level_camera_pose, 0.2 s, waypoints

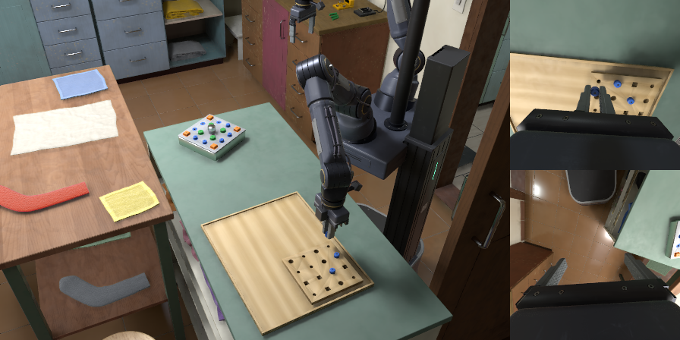R 187 849 1891, 0 100 0, -67 0 -74, 110. L 214 1082 1018, 0 100 0, 45 0 -89, 15. Base. Camera 1157, 0 64 77, 100 1 0
R547712723500600500433500426110 L554770504500600500545500411015 B500500500

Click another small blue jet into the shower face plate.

L548763512500600500547500412000
